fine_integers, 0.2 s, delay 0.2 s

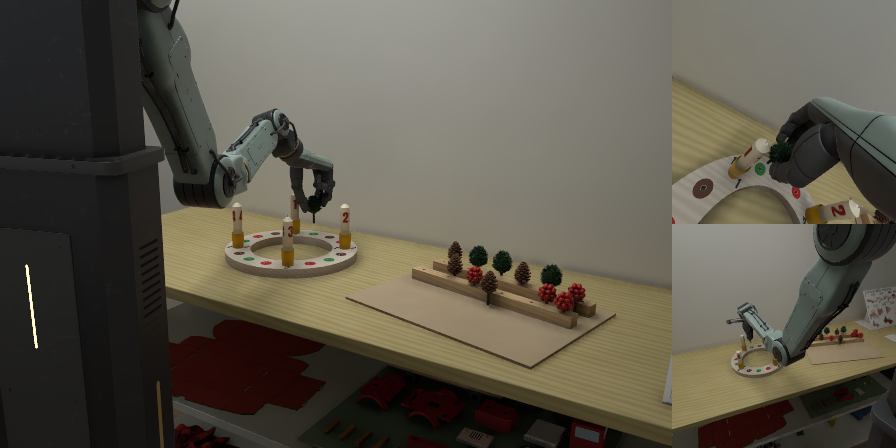R 779 -58 108, 13 -7 -99, 87 -47 15, 34, tips 20 28 149, 30 82 150, 8 81 150, -14 52 68. Base. Camera -813 -559 506, 93 26 -26, 27 -96 1
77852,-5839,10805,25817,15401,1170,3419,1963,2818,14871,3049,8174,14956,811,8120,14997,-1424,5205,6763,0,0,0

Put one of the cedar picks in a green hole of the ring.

77893,-5949,9098,26056,15530,1094,1936,1972,3891,14679,3044,7854,14902,804,7531,14809,-1428,5212,6765,2,0,-2
